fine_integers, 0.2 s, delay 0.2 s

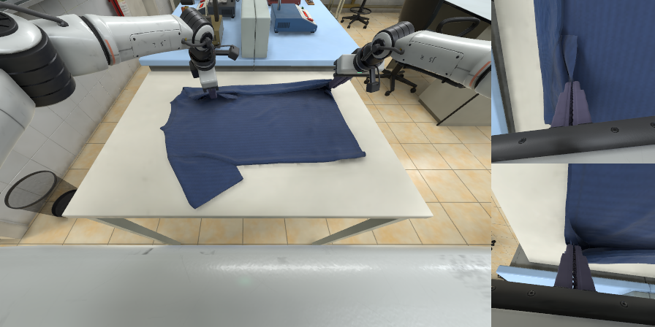R 759 -349 857, 62 0 -79, 0 100 0, 3. L 707 125 849, 42 5 -90, -88 -21 -43, 3. Base. Head 0 57. Camera 141 0 1230, 55 0 -84, 0 -100 0
75891,-34889,85740,37,24787,8,282,70743,12502,84949,-21857,17371,-4390,251,0,0,0,-2,9928

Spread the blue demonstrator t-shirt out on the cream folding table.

75170,-35728,86165,40,24620,7,245,68362,11944,85990,-22286,16302,-4300,0,-5,-1,0,-2,9920
